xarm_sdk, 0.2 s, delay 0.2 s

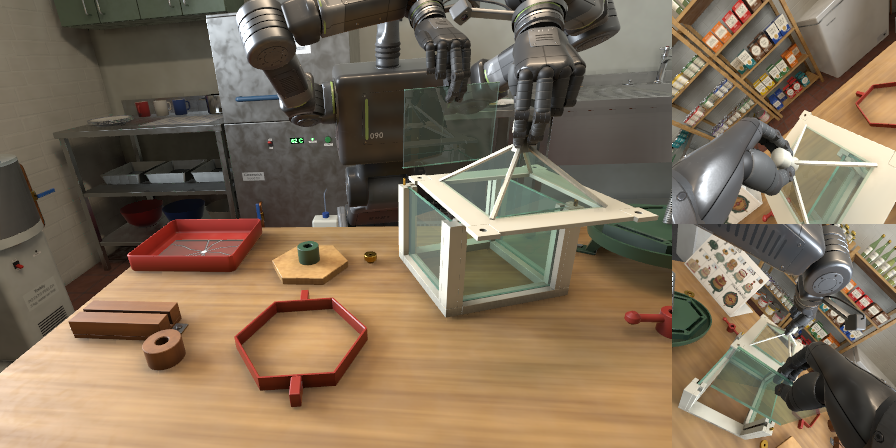R 437 50 321, 14 1 -99, 98 13 14, 0, tips 15 42 123, 24 53 125, 6 54 125, -10 43 56, -22 42 51. L 649 78 284, 6 -2 -100, -95 29 -7, 8, tips 14 -33 123, 23 -58 125, 5 -55 122, -11 -43 56, -22 -42 51. Base. Camera 1163 -196 399, -92 3 -39, 6 100 -7
right.set_servo_cartesian([437.1, 49.9, 321.4, 171.9, 0.3, 97.7])
right.set_gripper_position(0)
right.move_thumb(15.2, 41.9, 123.2)
right.move_index(23.8, 53.4, 125.4)
right.move_middle(6.0, 53.7, 124.6)
right.move_ring(-10.1, 43.4, 55.5)
right.move_little(-22.0, 42.0, 51.1)
left.set_servo_cartesian([649.0, 78.5, 283.6, -176.1, -0.2, -107.0])
left.set_gripper_position(73)
left.move_thumb(14.5, -33.4, 123.3)
left.move_index(23.2, -58.2, 124.7)
left.move_middle(5.3, -55.1, 122.4)
left.move_ring(-10.6, -42.7, 56.1)
left.move_little(-22.1, -41.9, 50.9)
base.move(0.0, 0.0, 0.0)

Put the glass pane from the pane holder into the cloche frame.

right.set_servo_cartesian([432.1, 67.1, 322.8, 171.6, 0.2, 98.3])
right.move_thumb(24.4, 91.9, 82.2)
right.move_index(15.6, 22.5, 105.5)
right.move_middle(4.1, 26.7, 104.9)
right.move_ring(-10.4, 42.8, 55.6)
right.move_little(-21.6, 42.1, 51.2)
left.set_servo_cartesian([648.5, 78.4, 287.7, -176.1, -0.2, -107.0])
left.set_gripper_position(0)
left.move_thumb(16.6, -50.0, 118.1)
left.move_index(21.3, -46.7, 120.2)
left.move_middle(6.0, -49.4, 118.8)
left.move_ring(-10.8, -42.9, 55.8)
left.move_little(-21.5, -41.5, 51.2)
base.move(-0.1, 0.0, 0.0)
